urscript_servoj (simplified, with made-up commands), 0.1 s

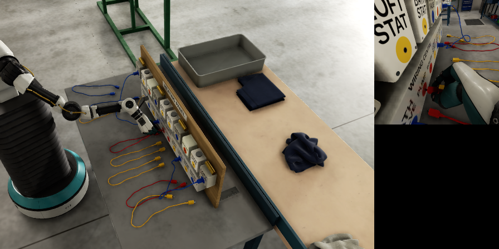R joints 33 38 51 -14 -60 119, 517 -715 69, 58 -27 -77, -41 -91 0, 1, tips 12 36 124, 19 59 126, 7 45 63, -10 43 55, -22 42 51. Torso joints 369. Base. Camera -287 -1763 1506, 48 49 -72, 74 -67 4
servoj([0.5805, 0.6676, 0.8877, -0.2465, -1.0401, 2.0700])
rq_move(252)
set_thumb([0.012, 0.036, 0.124])
set_index([0.019, 0.059, 0.126])
set_middle([0.007, 0.045, 0.063])
set_ring([-0.010, 0.043, 0.055])
set_little([-0.022, 0.042, 0.051])
set_torso([0.369])
set_base([0.000, 0.000, 0.0000])

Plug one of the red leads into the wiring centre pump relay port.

servoj([0.5825, 0.6659, 0.8855, -0.2468, -1.0363, 2.0687])
rq_move(255)
set_thumb([0.020, 0.054, 0.117])
set_index([0.019, 0.038, 0.117])
set_ring([-0.010, 0.044, 0.055])
set_little([-0.022, 0.041, 0.051])
set_base([0.000, 0.000, 0.0001])
